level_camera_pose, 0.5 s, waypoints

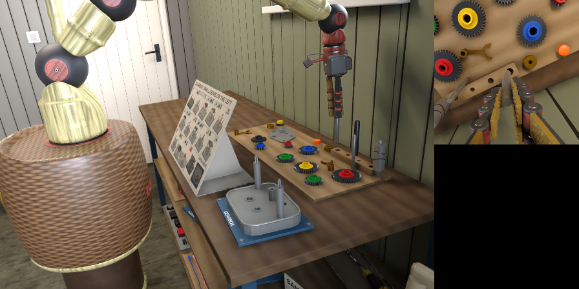R 349 325 1040, 7 100 -1, 7 0 100, 14. Base. Camera 494, -4 36 93, 100 10 0
R587581510507600499507500600014 B500500500

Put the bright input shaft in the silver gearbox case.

R555574472507600499508500600007
